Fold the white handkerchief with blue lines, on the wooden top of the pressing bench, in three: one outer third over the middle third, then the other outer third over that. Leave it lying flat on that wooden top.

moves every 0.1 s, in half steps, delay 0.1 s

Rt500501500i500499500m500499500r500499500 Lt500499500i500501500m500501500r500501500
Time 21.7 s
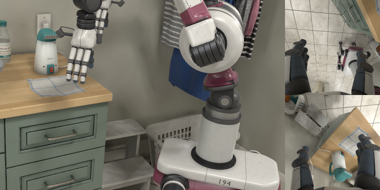C523 R467613693500600500480500402126t500425645i523574647m500574647r477574647e533539735 L464622576500600500520500598126t500576645i523426647m500426647r477426647e523527615

R500502500500502502500t500509500i500491500m500491500r500491500 L498500506500512500500t500491500i500509500m500509500r500509500
R500504502498506502500t500512500i500488500m500488500r500488500e502504512 L494500514500534500500t500488500i500512500m500512500r500512500
R500506506496512504500t500511500i500489500m500489500r500489500e502512526 L490502526500558500500t500489500i500511500m500511500r500511500e504496494
R498510510494516506500t500509499i500490499m500490499r500490499 L487504536500582500500t500491500i500511500m500511500r500511500e502500502
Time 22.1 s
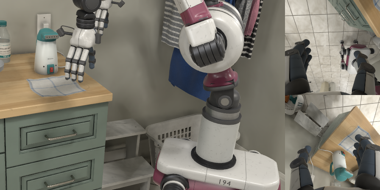C523 R467614693499600500478499403116t500432646i523566647m500566647r477566647e533539736 L464622577500600500531500595117t500569646i523434647m500434647r477434647e524526614

R498514512492520508500t500507499i500489499m500489499r500489499 L483506544500596500500t500493500i500511500m500511500r500511500e500502506
R498516510492520510500t500506500i500489500m500489500r500489500 L481506546500600500500t500494500i500511500m500511500r500511500e500502504
R498516510492520510500t500506500i500488500m500488500r500488500 L483508548500602500500t500494500i500511500m500511500r500511500e498500498
R498520510492520510500t500507500i500487500m500487500r500487500 L481512550502602500500t500493499i500511500m500511500r500511500e494500490
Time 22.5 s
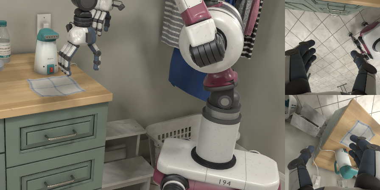C523 R467617696492600495464492407092t500441645i523551647m500551647r477551647e535540741 L460623587500600499588500548093t500559646i523448647m500448647r477448647e524526615

R498522512490520510500t500508500i500488500m500488500r500488500 L479516552502602500500t500492499i500511500m500511500r500511500e492498482
R498524512490520508500t500509500i500488500m500488500r500488500 L479518554500602500500t500491499i500511500m500511500r500511500
R498524514488520508500t500510499i500495500m500495500r500495500 L479518556500600500500t500491500i500511500m500511500r500511500
R498526512488518510500t500510500i500495500m500495500r500495500 L477520558500600500500t500490500i500505500m500505500r500505500
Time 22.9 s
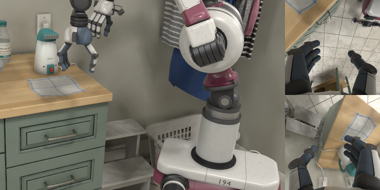C523 R466622698484598490451483415070t500449645i523537647m500537647r477537647e538540745 L455626599500600499597500475072t500551645i523461647m500461647r477461647e522526612

R498528514488518510500t500511500i500496500m500496500r500496500 L477522560502602500500t500490500i500505500m500505500r500505500
R498532514488520510500t500510500 L475526562502602500500t500490500
R496536514486520510500t500501500i500499500m500499500r500499500 L473528566502602500500t500500499i500501500m500501500r500501500e466522487
R496536516484518512500t500504499i500496499m500496499r500496499e510504516 L473530568500602500500t500497499i500504499m500504499r500504499
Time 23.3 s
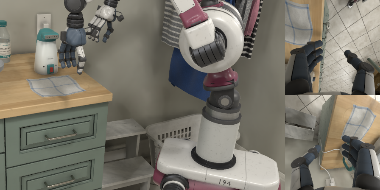C523 R465628701475595484441472424055t500460645i523533647m500533647r477533647e541541750 L450631612501600500554499416056t500540645i523467647m500467647r477467647e517528606

R496540516484518512500t500505500i500499500m500499500r500499500e510496506 L471532572500600500500t500496500i500501500m500501500r500501500
R498540516484518512500t500505500e510486494 L471532574502600502500
R498546516482518510500t500501500e500488484 L469540578502602500500t500495500
R496550520480518512500t500503500i500498500m500498500r500498500e494496488 L467546584502600500500t500499500i500501500m500501500r500501500
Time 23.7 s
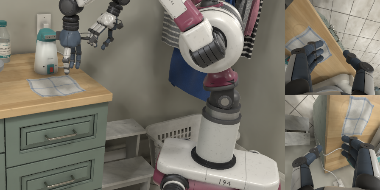C523 R464635703466591477435459435051t500463645i523532646m500532646r477532646e542540751 L445637625500600499492500400052t500538645i523468647m500468647r477468647e508535606

R496556520480516512500t500502500i500501500m500501500r500501500e488504492 L467554586502594500500t500496499i500503499m500503499r500503499
R496558518482514512500e482514498 L467558584502586502500t500498500i500500499m500500499r500500499
R498550516484512512500i500501500m500501500r500501500e482520504 L473552570500568502500i500499500m500499500r500499500
R498536512488508508500 L479538554500548502500
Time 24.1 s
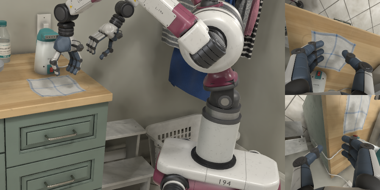C523 R463647707455584470433446450049t500465645i523532647m500532647r477532647e540541750 L438648643501600500430500429047t500535644i523469646m500469646r477469646e497549609

R500522508494504506500 L488522532502528502500
R500508502498502502500
R500502500
hold
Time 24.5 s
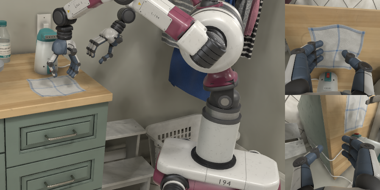C523 R463652709450580467433440456049t500466645i523532647m500532647r477532647e538544751 L435654651500600500415500448049t500534645i523468647m500468647r477468647e493556613

hold
L496516508500498500500
L490532516500496500500
L490544516500494500500
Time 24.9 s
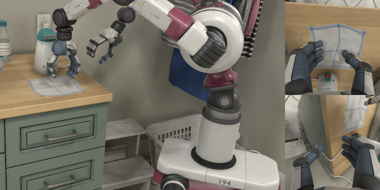C523 R463652709450580467433440456049t500466645i523532647m500532647r477532647e538544751 L435656652500600500415500447049t500534645i523468647m500468647r477468647e493557613

L492542512
L498538506500498500500
L500532502
L500528500
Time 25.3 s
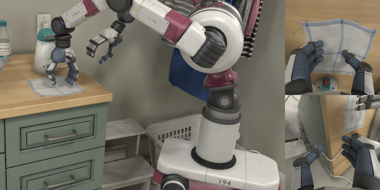C523 R463652709450580467433440456049t500466645i523532647m500532647r477532647e538544751 L433664654500600500417500444049t500534645i523468647m500468647r477468647e490564616

L500522500
L500512500
hold
hold
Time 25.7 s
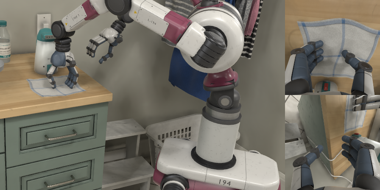C523 R463652709450580467433440456049t500466645i523532647m500532647r477532647e538544751 L433667654500600500417500444048t500534645i523468646m500468646r477468647e490567617

L516506502500498500500
L534506505
L552504511498496500500
L558504513498494500500
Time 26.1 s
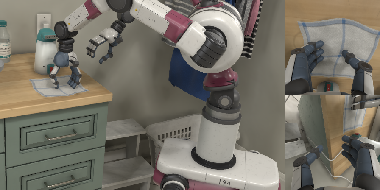C523 R463652709450580467433440456049t500466645i523532647m500532647r477532647e538544751 L438667655500600501418500443048t500534645i523469646m500469646r477468646e491564617

L560504513i500498501m500498501
R500500500 L558506511500496500500
L552506511500496500500i500497501r500498501
L544506509500496500500m500497501
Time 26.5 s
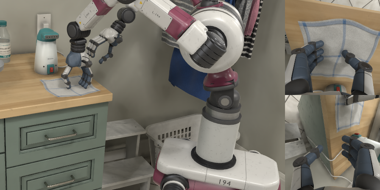C523 R463652709450580467433440456049t500466645i523532647m500532647r477532647e538544751 L449667657500600500420500441047t500534645i523469646m500469646r477468646e495557620

L528506506i500496501
Li500496501r500498500
Li500496501m500496500
Li500496501
L504506500498500500500
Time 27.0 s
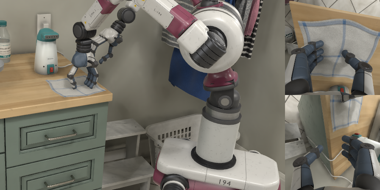C523 R463652709450580467433440456049t500466645i523532647m500532647r477532647e538544751 L454667658500600501420500439048t500534645i523469646m500468647r477467647e498554621

Li500495501
Lm500498501
Lm500499501
hold
Li500496501
hold
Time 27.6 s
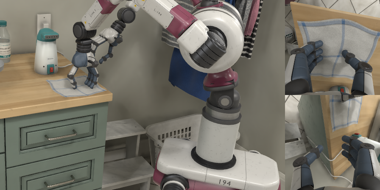C523 R463652709450580467433440456049t500466645i523532647m500532647r477532647e538544751 L454667658500600500421500439050t500534645i523467647m500467647r477467647e498554621

Lr500500501e494504492
Lm500500501e480512470
Le469518448
Li500498500e465526445
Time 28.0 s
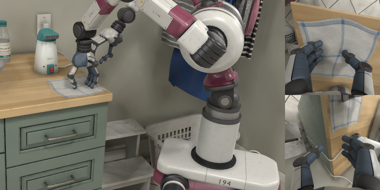C523 R463652709450580467433440456049t500466645i523532647m500532647r477532647e538544751 L454667658500600500420500439050t500534645i523466647m500467647r477467647e496555618

Lr500500499e467530442
Le467538444
Lm500499499e469544444
L500506500i500500501m500499500e469552446
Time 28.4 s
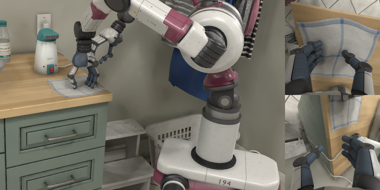C523 R463652709450580467433440456049t500466645i523532647m500532647r477532647e538544751 L454667659500600500420501439049t500534645i523465647m500468647r477467646e489561605

L500506500i500501500e471558446
Le473564450
L508506506e484546470
L520506514i500501500e494522494
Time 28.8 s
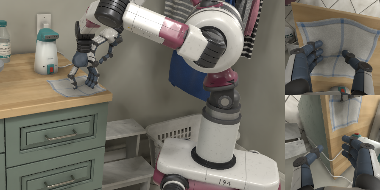C523 R463652709450580467433440456049t500466645i523532647m500532647r477532647e538544751 L454667659501600500421501439049t500534645i523466647m500468646r477467646e483572594

L530506522e502500512
L534506523500502500500e502494518
L524506516e502496514
L510504508i500499501e500500506
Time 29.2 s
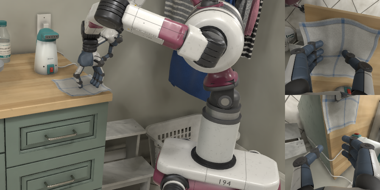C523 R463652709450580467433440456049t500466645i523532647m500532647r477532647e538544751 L460667663500600500420500440048t500534645i523468646m500469646r477467646e483574595

L504496502
L502486500m500497501
L502470500500500502500m500499500
L506458500
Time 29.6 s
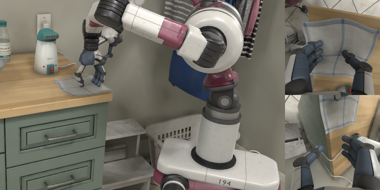C523 R463652709450580467433440456049t500466645i523532647m500532647r477532647e538544751 L461665663500600500420500440050t500534645i523467647m500467647r477467646e483573595

R500504496 L528462502494502508500i500501499m500501499
R498508492 L560474503488506516500e520450522
R498518476 L584490505478508530500e535436559
R495528456 L594504505469506544500e554428605
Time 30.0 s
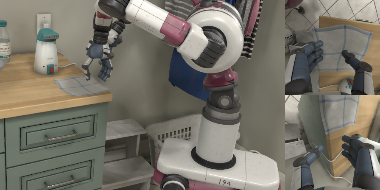C523 R463653708450580467433440456049t500466645i523532647m500532647r477532647e537544750 L469658664491599495419490442049t500534645i523468646m500468646r477467646e486565596

R495532450 L578512505467504545500e558448623
R495532454 L550516501473504536500e544484603
R496522470 L522512502484502522500e523502560
R500510486 Le506506522
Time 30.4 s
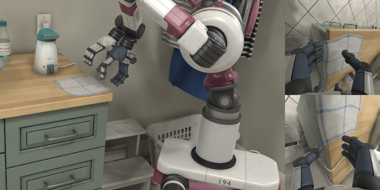C523 R462659698450580467433440456049t500466645i523532647m500532647r477532647e529545739 L483660664462589476425455451049t500534645i523468646m500468646r477467646e496554618

hold
L500500500500500500500
hold
R500500500
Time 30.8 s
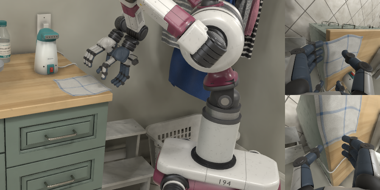C523 R462660697450580467433440456049t500466645i523532647m500532647r477532647e528546737 L483661664460588475426453452049t500534645i523468646m500468646r477467646e497555621

R500504500t500494500i500506500m500506500r500506500 L502506500t500506500i500493500m500494500r500494500
R500520500t500490500i500510500m500510500r500510500 L500522500t500510500i500489500m500489500r500490500
R498538498i500510500m500510500r500510500 L498536498
R494546496 L492542496t500507500
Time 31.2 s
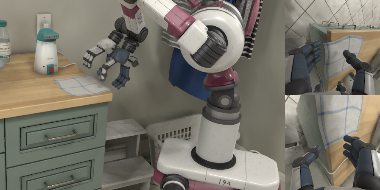C523 R462662697450580467433440456061t500460645i523539647m500539647r477539647e527547737 L483663664460588474426453452061t500540645i523461646m500461646r477461646e497556622

R488544492 L488542492e486530506
R482534488 L482534488
R476522484 L478524484
R476508484 L476510482500500500500
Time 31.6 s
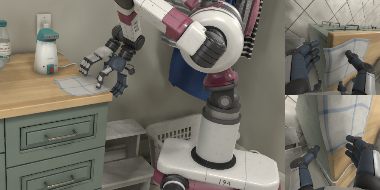C523 R459671695450580467433440456069t500456645i523543647m500543647r477543647e521554735 L480671662461588474426453452069t500544645i523457646m500457646r477458646e495561623

R480498486 L478500484
R484490488 L482490490
R488484492 L490484494
R496476498 L496478498
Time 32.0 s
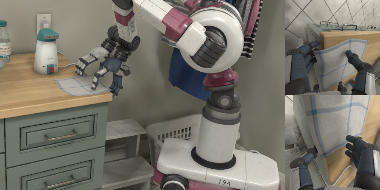C523 R455670692450580467433440456069t500456645i523543647m500543647r477543647e519555732 L476671659461588474426453452070t500544645i523457646m500457646r477458646e493561620

R498472500 L498476498
R498472498 L498474498
R498474498 L498474498
R498476498 L498478500e500490486
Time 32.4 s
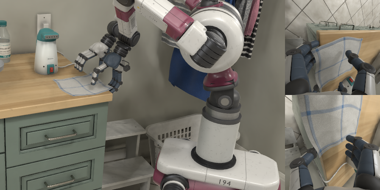C523 R454664692450580467433440456070t500455645i523543647m500543647r477543647e521552733 L475666659461588475426453452070t500544645i523457646m500457646r477457646e494558618

R498480500 L498482500
hold
R500498500 L500496500
hold
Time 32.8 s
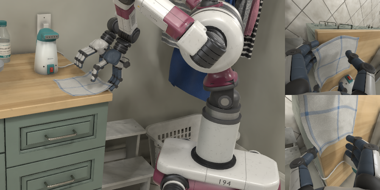C523 R454661692450580467433440456070t500455645i523543647m500543647r477543647e523549734 L475663659461588474426453452070t500544645i523457646m500457646r477457646e495556616

hold
R502502502t500502500i500498500m500498500r500498500 L502502500t500498500i500502500m500502500r500502500
Rt500505500i500495500m500495500r500495500 L504504502t500495500i500505500m500505500r500505500
R504504504 L506504504
R504504504t500505500i500495500m500495500r500495500 L504502504t500495500i500505500m500505500r500505500
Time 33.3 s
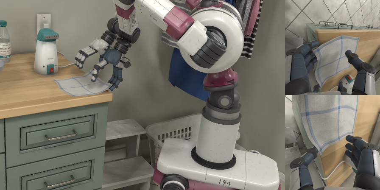C523 R454661692450580467433440456067t500456645i523541647m500541647r477541647e523550734 L475663659461588474426453452067t500543645i523459646m500458646r477459646e495556617

R504504502t500505500i500495500m500495500r500495500 L504502504t500495500i500505500m500505500r500505500
R504504502t500505500i500495500m500495500r500495500 L504504504t500495500i500505500m500505500r500505500
R506504502t500505500i500495500m500495500r500495500 L506504502t500495500i500505500m500505500r500505500
R506504504t500505500i500495500m500495500r500495500 L506504502t500495500i500505500m500505500r500505500
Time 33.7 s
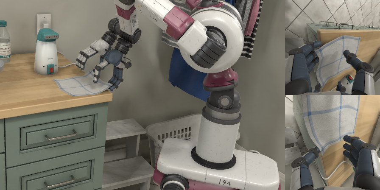C523 R455662693450580467433440456056t500462645i523536647m500536647r477536647e523550734 L476663659461588474426453452056t500538645i523464646m500464646r477464646e495556618

R504504504t500505500i500495500m500495500r500495500 L506502504t500495500i500505500m500505500r500505500
R504504504t500505500i500495500m500495500r500495500 L504502504t500495500i500505500m500504500r500504500
R504506502t500505500i500495500m500495500r500495500 L504504504t500495500i500505500m500505500r500504500
R504504502t500505500i500495500m500495500r500495500 L504504502t500495500i500505500m500504500r500504500
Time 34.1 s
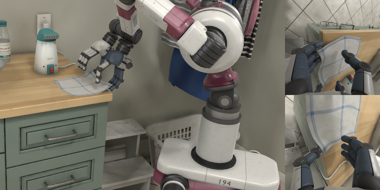C523 R456663693450580467433440456046t500467645i523530647m500530647r477530647e523550734 L477664660461588474426453452046t500533645i523470646m500469646r477470646e495557619

R504504504t500506500i500495500m500495500r500495500 L504502504t500495500i500505500m500504500r500504500
R504504504t500506500i500495500m500495500r500495500 L506502504t500495500i500504500m500504500r500504500
R504504502t500506500i500495500m500495500r500495500 L506504504t500495500i500504500m500504500r500504500
R504504502t500506500i500495500m500495500r500495500 L504504502t500495500i500504500m500504500r500504500
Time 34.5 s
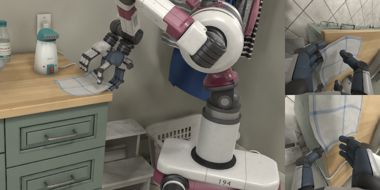C523 R457664694450580467433440456034t500473645i523525647m500525647r477525647e523550735 L478665661460588474426453452036t500528645i523475646m500474646r477474646e495557620

R506504502t500506500i500495500m500495500r500495500 L504504502t500495500i500504500m500504500r500504500
R506504504t500506500i500495500m500495500r500495500 L506504504t500495500i500504500m500504500r500504500
R504504504t500506500i500495500m500495500r500495500 L506502504t500495500i500504500m500504500r500504500
R504504502t500506500i500495500m500495500r500495500 L504502504t500495500i500504500m500504500r500504500
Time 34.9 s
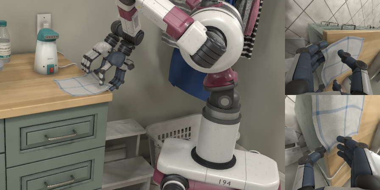C523 R458665695450580467433440456022t500479645i523519647m500519647r477519647e523550735 L479665661461588474426453452026t500522645i523480646m500479646r477479646e496557621

R504504502t500506500i500495500m500495500r500495500 L504504502t500495500i500504500m500504500r500504500
R504504502t500506500i500495500m500495500r500495500 L506504502t500495500i500504500m500504500r500504500
R504504504t500506500i500495500m500495500r500495500 L506504504t500495500i500504500m500504500r500504500
R504504504t500506500i500495500m500495500r500495500 L504502504t500495500i500504500m500504500r500504500
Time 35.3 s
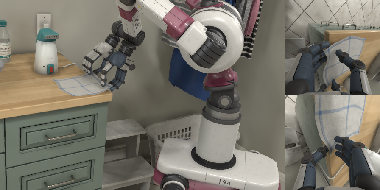C523 R459666695450580467433440456010t500485645i523513647m500513647r477513647e523551735 L480666662461588474426453452016t500517645i523484646m500483646r477483646e496558622

R504504502t500506500i500495500m500495500r500495500 L504502502t500495500i500504500m500504500r500504500
R502502500t500506500i500495500m500495500r500495500 L502500500500500498500t500495500i500504500m500504500r500504500
R494490496506500492500t500506500i500495500m500495500r500495500 L494490496504500492500t500495500i500504500m500504500r500504500
R486478492512500482500t500506500i500494500m500494500r500494500 L488478492510500488500t500495500i500505500m500504500r500504500
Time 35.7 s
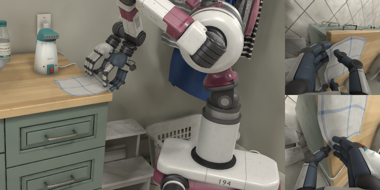C523 R460666696450580467433440456000t500491645i523508647m500509647r477508647e523551735 L481666663461588474426453452006t500512645i523488646m500487646r477487646e496558622

R482472488516500478500t500507499i500494500m500492499r500494500 L484474488512500484500t500495500i500505500m500504500r500504500
R484474488514500480500t500505498i500499499m500495498r500499499 L484476490510500484500t500495500i500505500m500504500r500504500
R490484492508500488500t500510496i500497499m500492497r500497499 L488484494506500490500t500495500i500505500m500505500r500504500e487502462
Rt500513494i500496498m500490496r500496498 L496494498t500494500i500505500r500505500
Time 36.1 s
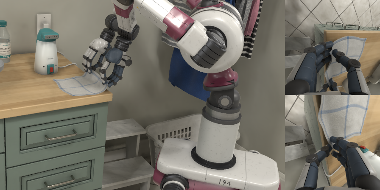C523 R457661694462589475426454451000t500492647i523502647m500509649r477502647e523547730 L479662661471594481422465449000t500507645i523494647m500490647r477492646e493556611

Rt500514493 Li500505500m500507499r500505500
Rm500488496 Lt500498499m500503499r500505500
Ri500498499r500498499 Lt500495498i500501500m500505498r500501500
Lt500491496i500502499m500507497r500501499
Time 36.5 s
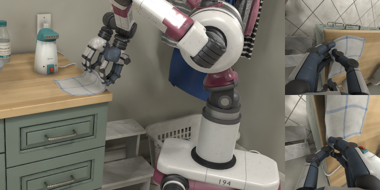C523 R456661693463590476425456451000t500493647i523499645m500510649r477499645e523547729 L478661661472594482421466449000t500506647i523499647m500490648r477497647e492556609

Rt500513494 Lt500488495i500503499m500508497r500502499
Rm500487495 Lt500487494i500504498m500509496r500503498
R498498500502500496500 L498498498502500498500
R486492492508500490500 L488492492506500492500
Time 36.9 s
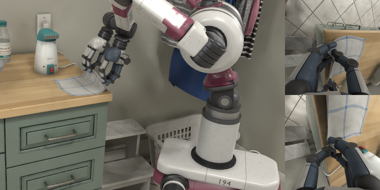C523 R456661693463590476425456450000t500495646i523498645m500511650r477498645e523547729 L478661661472594482421466449000t500505646i523502645m500489648r477499646e492556609

R474488484512500482500 L478488484510500484500
R468488476516500478500 L470488478514500478500
R464494477516500476500 L468494478516500476500
R462500475518500476500 L466500479516500478500
